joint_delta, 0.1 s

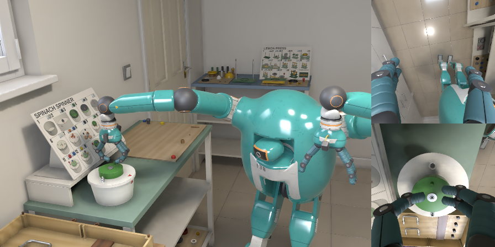R joints 130 27 115 77 67 83 -1, 486 -534 147, 1 -2 -100, -31 95 -2, 29, tips 0 -23 129, 12 23 131, -12 23 131. L joints 110 87 -57 117 -64 105 -28, 391 260 234, 0 0 -100, 0 -100 0, 126, tips 0 75 145, 12 -74 147, -12 -74 147. Torso joints 433. Base. Camera 1474 478 775, -79 -52 -33, -54 84 -5

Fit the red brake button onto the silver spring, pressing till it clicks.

R526493483604491479436499t500499500i500499499m500499499 L497499498500498498499500 T501 B500500500
